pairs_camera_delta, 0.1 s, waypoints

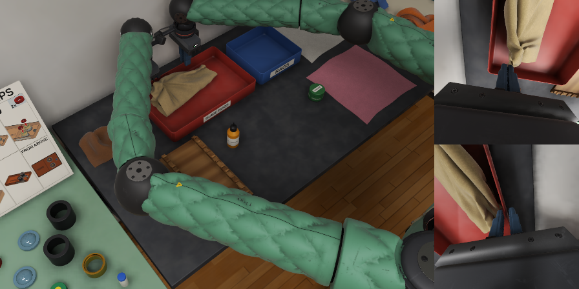R -105 -283 1487, -4 56 83, -62 -66 42, 13. L -217 -176 1378, 0 59 81, 63 63 -46, 1. Base. Camera 1091, 0 -59 -81

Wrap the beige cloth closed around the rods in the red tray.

R: position x=+0 y=+4 z=+7 rotation rx=+0.1 ry=-0.1 rz=+0.0 | L: position x=+0 y=-1 z=+0 rotation rx=+0.0 ry=+0.2 rz=+0.4 grip=+2 | base forward=+0 left=+1 turn_left=+0.0
